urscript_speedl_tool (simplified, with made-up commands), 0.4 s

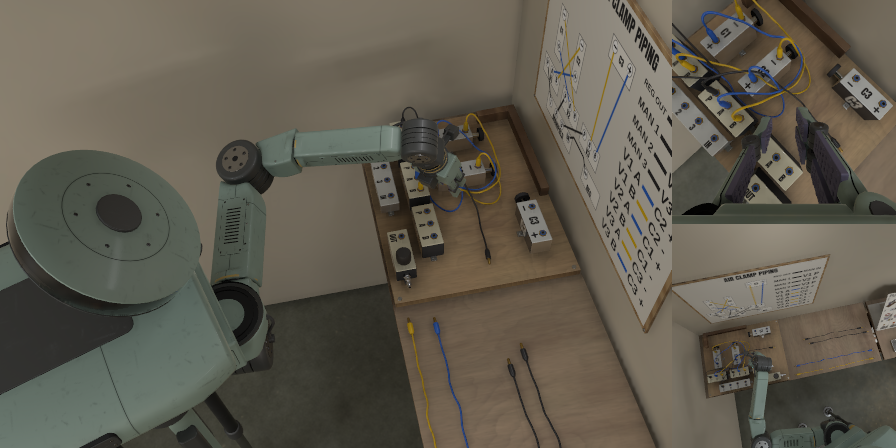R 108 1165 967, 27 91 33, 81 -2 -59, 30. Base. Camera 1326, -10 80 60, 99 12 0

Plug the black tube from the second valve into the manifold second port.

speedl(in_tool([-0.087, 0.190, 0.062, 0.28, -0.82, -1.07]), a=5)
rq_move(191)
set_base([0.000, 0.000, 0.000])
